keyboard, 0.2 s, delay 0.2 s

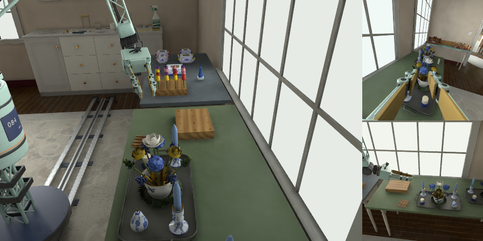R -149 398 987, 29 34 -89, -95 0 -31, 37. Base. Camera 689, -1 48 88, 100 3 0

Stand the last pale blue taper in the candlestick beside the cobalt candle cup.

-
